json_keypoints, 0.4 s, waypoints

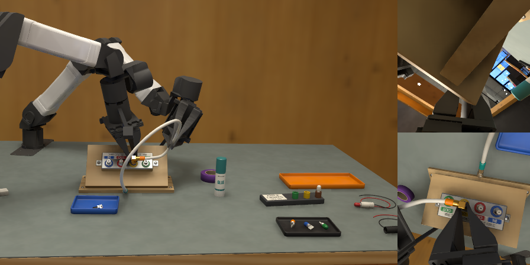R 432 -27 902, 15 26 -95, -87 -43 -25, 12. L 525 -22 939, 1 -100 -7, 90 4 -44, 6. Camera 636 -1193 1255, -4 97 -23, 100 5 5
{"right": {"points": [414.5, -58.1, 1016.4, 445.8, -19.8, 906.0, 418.3, -33.6, 898.0]}, "left": {"points": [523.6, 97.7, 946.6, 537.1, -21.5, 932.9, 513.4, -22.6, 944.6]}}

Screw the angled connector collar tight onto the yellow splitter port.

{"right": {"points": [439.1, -50.1, 1019.5, 459.4, -19.8, 902.7, 413.5, -29.3, 901.7]}, "left": {"points": [523.8, 97.4, 946.9, 536.4, -21.8, 933.3, 514.0, -22.8, 944.4]}}
